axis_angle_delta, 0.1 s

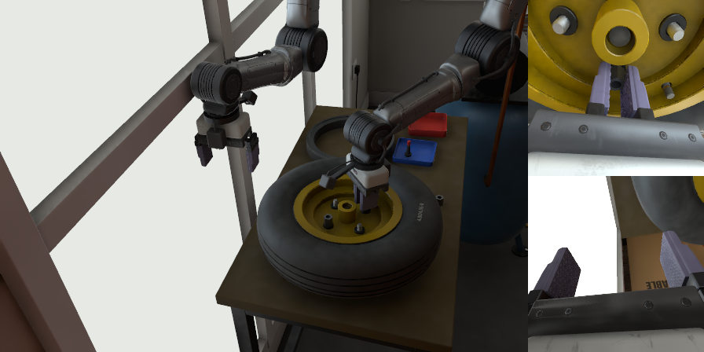R 420 -316 252, 0 0 -100, 0 100 0, 94. L 322 -51 113, 0 0 -100, -79 -61 0, 16. Camera 1198 94 837, -74 -32 -59, -33 94 -10

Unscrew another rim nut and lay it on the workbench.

right position: 0.0 0.1 0.0
left position: 0.0 0.1 0.0; rotation: 0.06 -0.02 -1.00 0.5; gripper: 3.1
